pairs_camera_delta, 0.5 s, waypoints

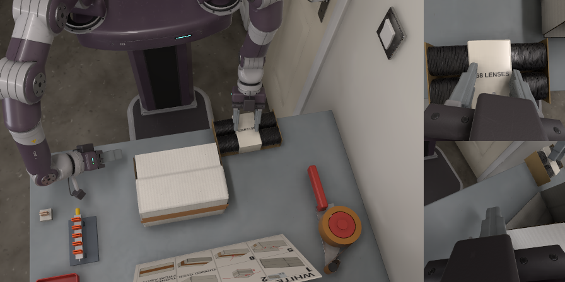R -277 39 1230, 69 -16 71, 71 -7 -70, 0. L 104 -47 1278, -2 82 57, -100 -3 0, 51. Base. Camera 1205, 1 -42 -91

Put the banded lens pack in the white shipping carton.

R: position x=+0 y=+0 z=+0 | L: position x=-73 y=+13 z=-1 rotation rx=+0.5 ry=-0.2 rz=+0.5 grip=+1 | base forward=+0 left=+0 turn_left=+0.0
